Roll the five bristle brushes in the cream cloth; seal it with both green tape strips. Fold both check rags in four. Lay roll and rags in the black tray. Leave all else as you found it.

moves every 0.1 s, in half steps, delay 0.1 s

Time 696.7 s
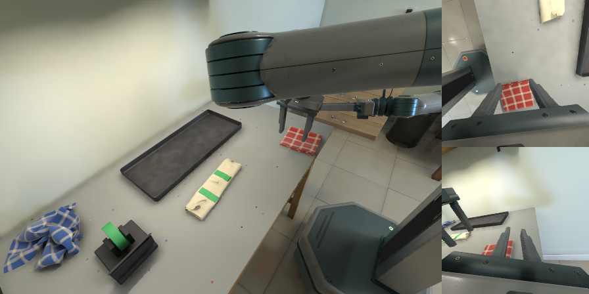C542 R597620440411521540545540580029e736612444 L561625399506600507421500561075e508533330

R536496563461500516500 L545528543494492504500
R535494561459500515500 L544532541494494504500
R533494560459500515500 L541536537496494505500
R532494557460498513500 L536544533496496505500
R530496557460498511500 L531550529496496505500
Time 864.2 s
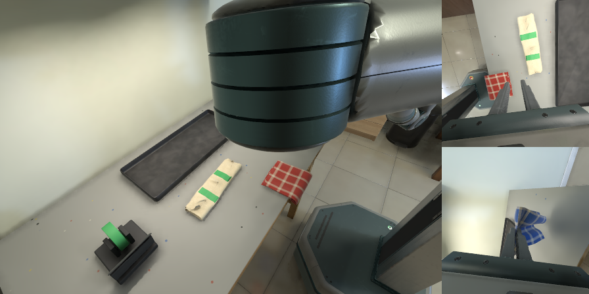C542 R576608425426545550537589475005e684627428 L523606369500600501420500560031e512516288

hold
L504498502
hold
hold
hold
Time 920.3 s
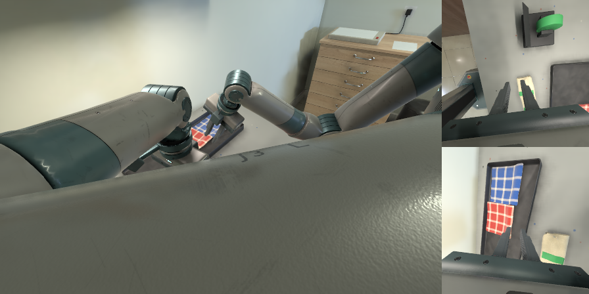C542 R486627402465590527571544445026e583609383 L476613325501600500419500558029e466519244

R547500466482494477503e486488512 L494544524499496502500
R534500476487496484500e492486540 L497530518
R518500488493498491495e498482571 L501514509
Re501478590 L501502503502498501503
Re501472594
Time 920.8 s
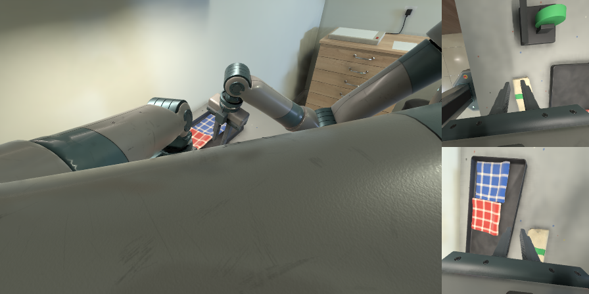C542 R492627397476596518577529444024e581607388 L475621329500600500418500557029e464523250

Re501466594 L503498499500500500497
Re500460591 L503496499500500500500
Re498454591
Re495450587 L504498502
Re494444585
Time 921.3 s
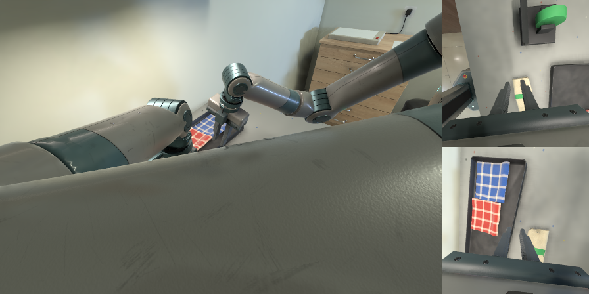C542 R493627397477596518578529444024e581600408 L475621329500600500417500556029e464523250

Re491438581
Re490434579
Re488430573
Re486424568
Re484420563
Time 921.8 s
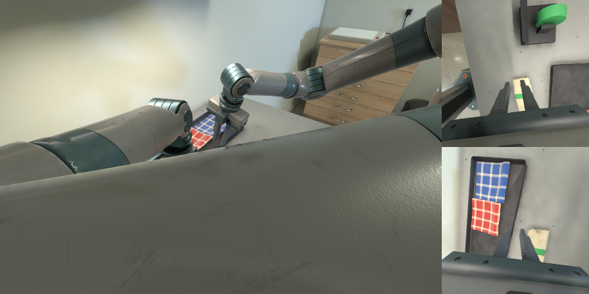C542 R493627397477596518578529444024e579587425 L475621329500600500417500556029e464523250

Re482416557
Re480414552
R503498499498500499504e478410545
R516502489494498493500e482422536 L499510506
R531506479487496486500e488452519 L496526514500498500500
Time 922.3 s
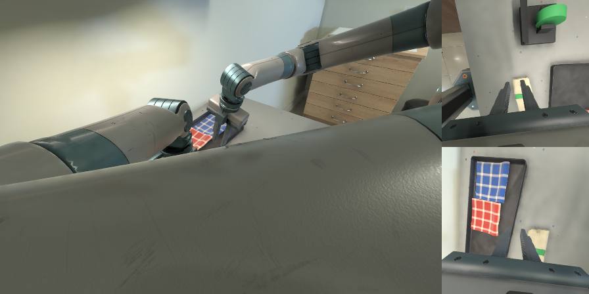C542 R493627397477596518578529444028e575569437 L475621329500600500417500556029e464523250

R546512470483494479497 L496542520500496500500
R549518467480494476500 L494546524500496500503
R549522467482494475500 L495544522499496502500
R545526465482494475500 L496542520
R539524471486494481500 L497534516502496501496
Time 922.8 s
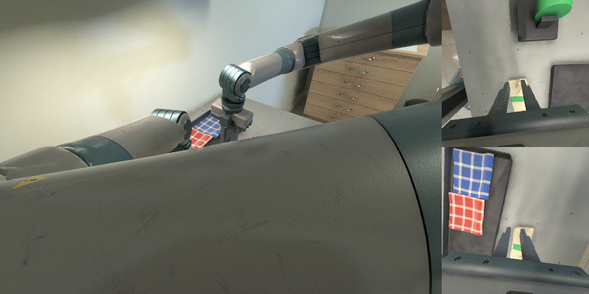C542 R502631391492599506583510445025e574564440 L473630333500600500416500554032e463527255

R528518480490496487500 L498524510
R518510488494496493500 L499512506
R509504495497498497504
L502500501499500502500
R502498501500500500497
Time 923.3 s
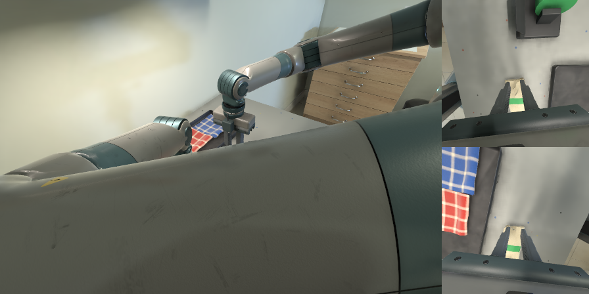C542 R506634387500600500585500447029e574567438 L472634335500600501415500553028e463531258

hold
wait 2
R502500501 L504500502
R502506501 L504504502
R502514501 L504514502500502500500
R502522501 L504520502
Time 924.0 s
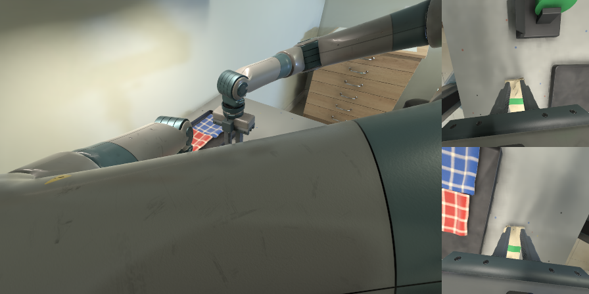C542 R506635387500600500585500447026e574567438 L472635335500600500415500553028e463531259

R502526501 L504526502
R499528502 L503526503500502500500e500512515
R499528502 L504528502e500512515
R502528501 L503528503
R503528499 L504528502
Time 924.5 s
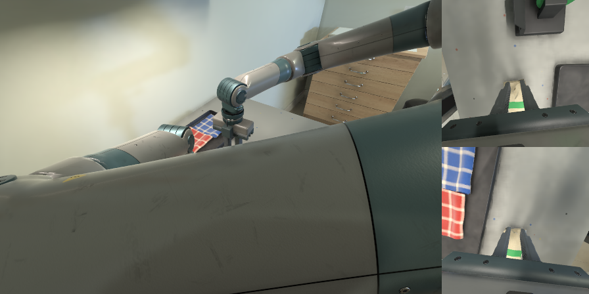C542 R505641388500600500585500447026e575570437 L472641335500600500416500554028e463533261

R502526501 L504524502
R500520500 L504518502
R502512501 L502514501
R503506499
hold
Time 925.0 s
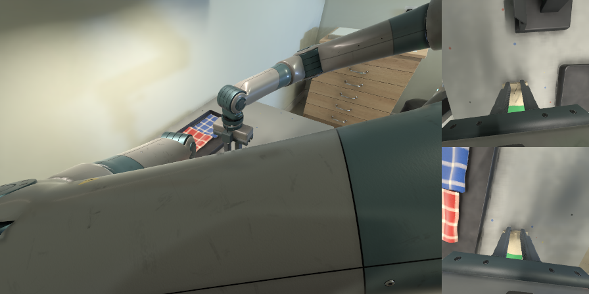C542 R505646387500600500585500447026e576572435 L473646336500600500416500554028e464536262

hold
R502498501
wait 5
R502500501 L504500502
R503502499 L504502502
hold
R503502499
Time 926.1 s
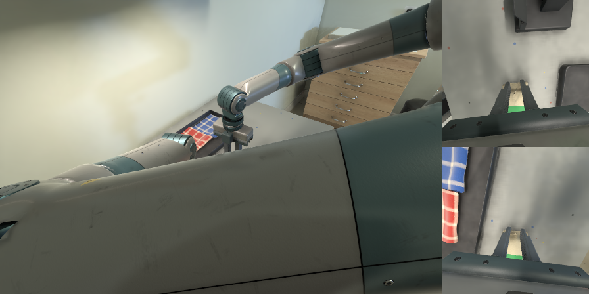C542 R505647387500600500585500447026e576573435 L473647336500600500416500554028e464537262

hold
L503500499
hold
hold
hold
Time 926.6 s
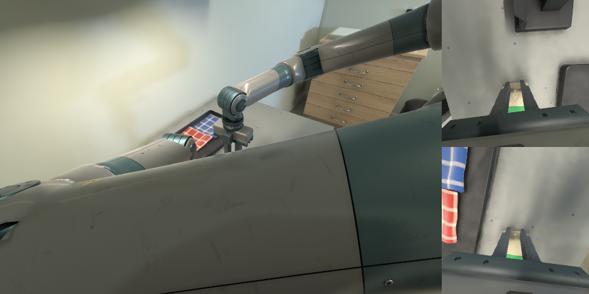C542 R505647387500600500585500447026e576573435 L473647336500600500416500554028e464537262

R502500501 L502500501
R502504501 L502502501
R502506501
hold
R503504499500500500495 L502500501500502500493
hold
R503502499
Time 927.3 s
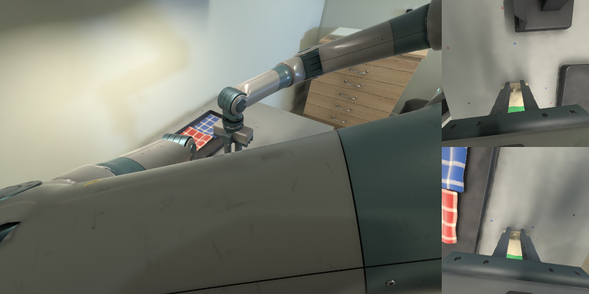C542 R505647387500600500585500447021e576573435 L473647336500600500416500554023e464537262

L504500500
R502502501500500500496 L504500500500500500497
hold
hold
hold
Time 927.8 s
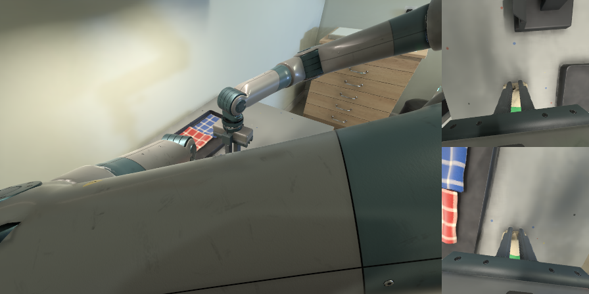C542 R505647387500600500585500447017e576573435 L473647336500600500416500555018e464537262

R504502500500500500497 L502500501500500500497
hold
hold
R504504500
R504504500500500500495 L503500499498500499495
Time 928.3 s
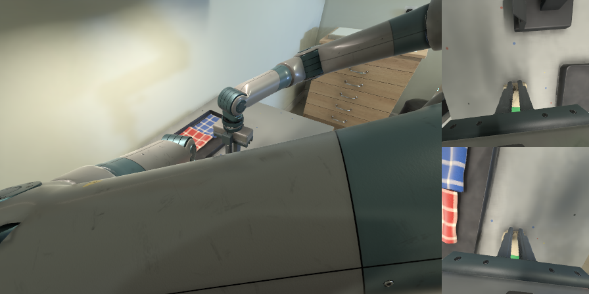C542 R505648387499600500585501447015e576573435 L472647336500600501416500555015e464537262

hold
R504502500
R504502500499500497500
R504502500499500497497 L502500501499500502497
L502500501499500502506
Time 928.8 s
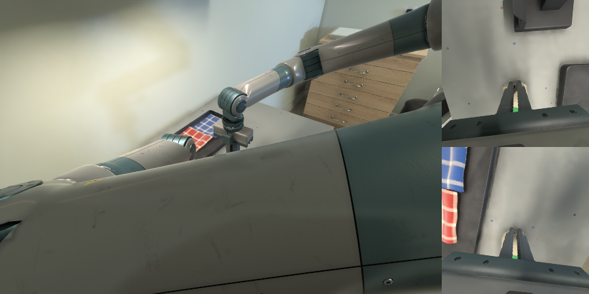C542 R505648387500600500585500447008e576573435 L472647336500600500416500555006e464537263

R503504499500500500497 L504502502500500500497
L504500500500500500497
R503502499500500500504 L504500500500500500504
L503500499
R504502502500500500495 L502500501500500500495
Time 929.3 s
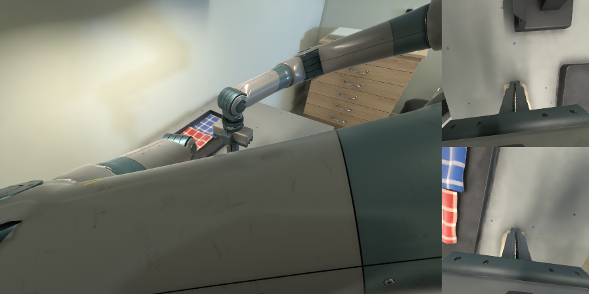C542 R505648387500600500585500447004e576573435 L473647336500600500416500555004e464537263

hold
hold
hold
hold
L503502499
R503504499
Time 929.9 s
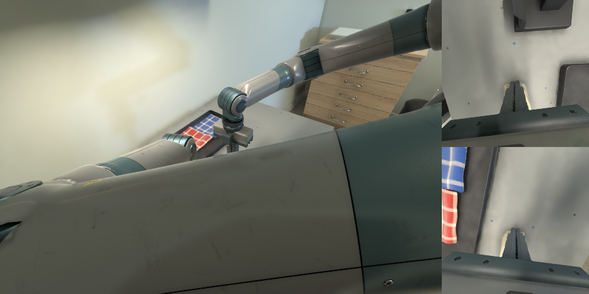C542 R505648387499600500585500447002e576573435 L472647336500600500416500555003e464537263

L503500499
hold
R504502500
hold
hold
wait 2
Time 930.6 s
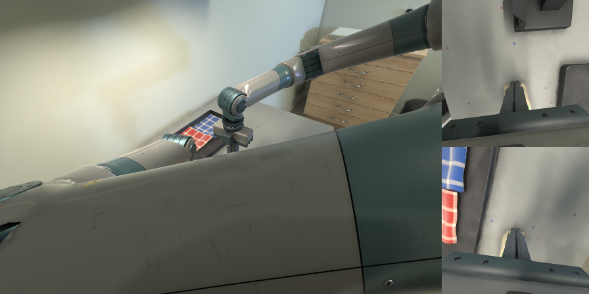C542 R505648387499600500585500447002e576573435 L472647336500600500416500555003e464537262

hold
R503498499 L504496500
R503494499 L504492500
R503490499 L504488502
R503486499 L502484501
R502482501 L502482501
R502482501 L502480501
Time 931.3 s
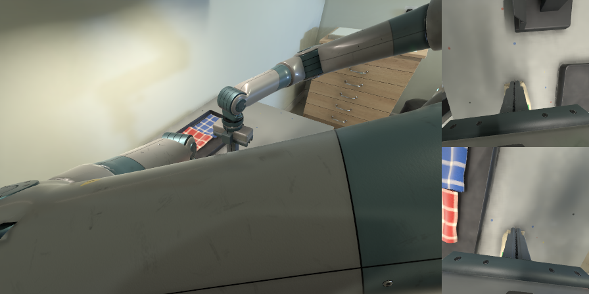C542 R505646387500600500585500447002e576573435 L473646336500600500416500555002e464537262

R502482501 L504480502
R503482499501500498500 L504482502
R503482499 L504482502
R503482499 L502482501
R503484499 L502482501
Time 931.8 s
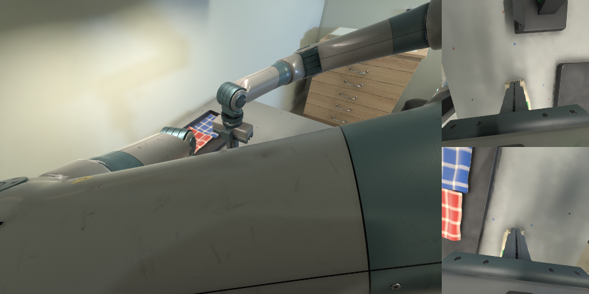C542 R505643387500600500585500447002e575571435 L473642336500600500416500555002e463535261

R502486501 L503486499
R502490501 L504490500
L503494499500498500500
L502496501
hold
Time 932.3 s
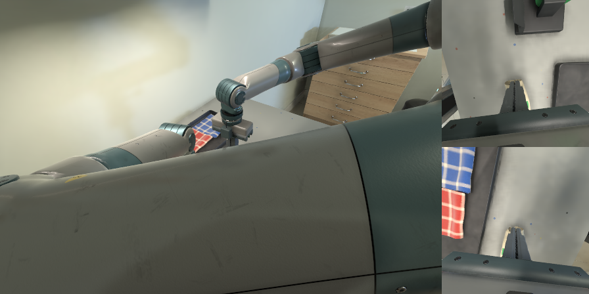C542 R505641387501600500585500447002e574570436 L473640336500600500416500555002e463534261

hold
hold
hold
R504496500 L504496500
R504494500 L504492500
R502488501 L502488501
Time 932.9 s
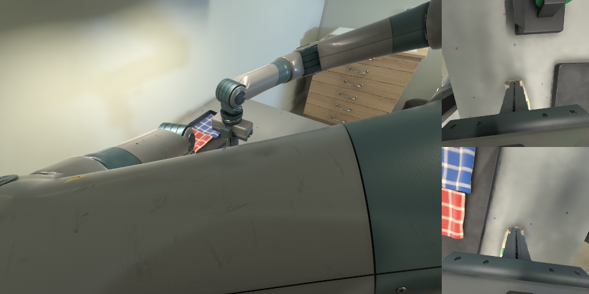C542 R505641387501600500585500447002e574570436 L473640336500600500416500554002e463534261

R502484501 L502484501
R502480501 L502482501
R503480499 L503480499
R503478499 L503480499
R503478499 L503480499
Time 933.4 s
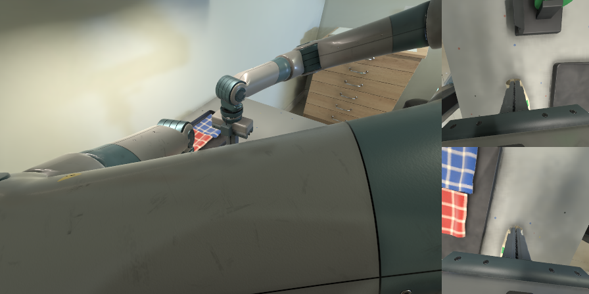C542 R505638387501600500585500447002e574569436 L473637336500600500416500554002e463532260

R502478501 L504480502
R502480501 L504478502
R502480501 L504478502
R503480499 L502478501
R503480499 L503480499
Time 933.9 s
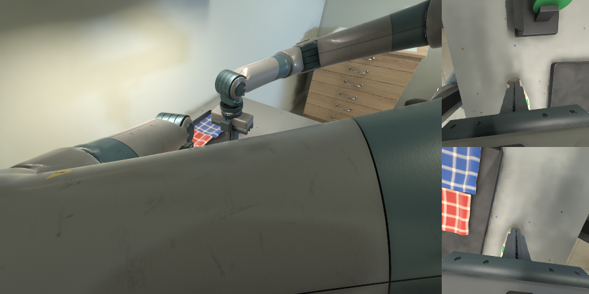C542 R505634387501600500585500447002e573567437 L473633336500600500416500554002e463530259

R503480499 L503480499
R502480501 L503480499
R504480502 L502482501
R504484502 L502484501
R504488500
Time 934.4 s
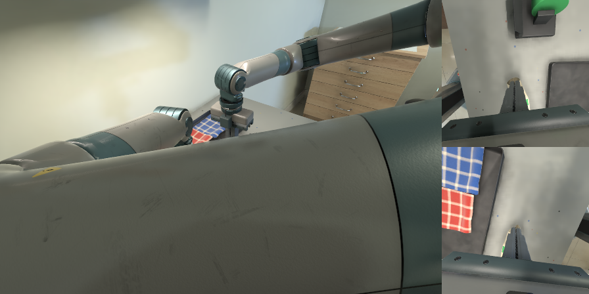C542 R505630387501600500585500447002e573565438 L473629336500600500416500554002e463528258

L504492502e499492508
hold
hold
R502498501
hold
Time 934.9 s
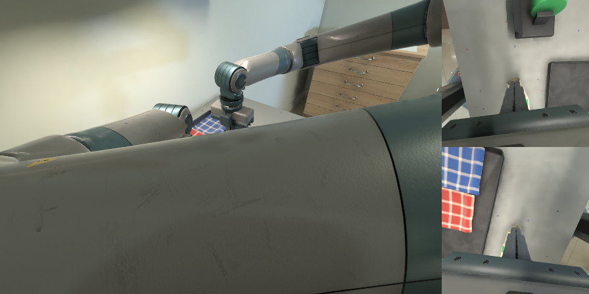C542 R505629387501600500585500447002e573565438 L473628336500600500416500554002e463527259

hold
R500494500 L500494500
R497490503 L497490503500502500500
R491484505 L491484507
R488480508499502502500 L484480511
R484478511 L479478513499502502500
R482478512 L477480514
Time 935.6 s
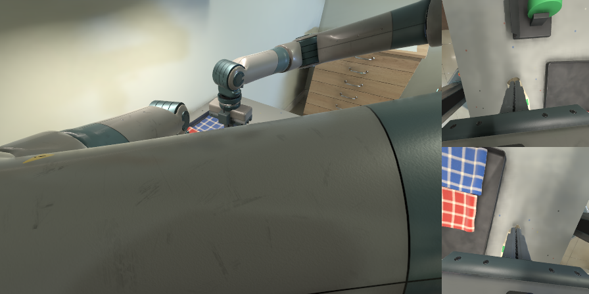C542 R503627388501600500585500447002e572564438 L471626337500600500416500555002e463526259

R479482513500502500500 L474482515499504502500
R477484514500504500500 L471486516
R477488514 L471488516500504500500
R477490514 L471490518
R477492514499502502500 L471490518500504500500
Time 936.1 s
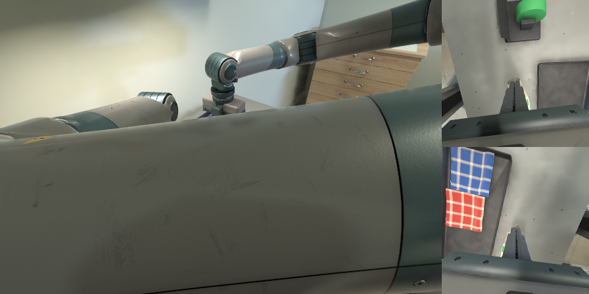C542 R498623390501600500583499445002e569561437 L465623340500600500418500557002e463525261

R475494513499504502500 L471492518
R475494513 L471494518
R475496513502504501500 L471496518501502503500
R477496514 L471496518501504503500
R477496514502504501500 L471496518e499500528
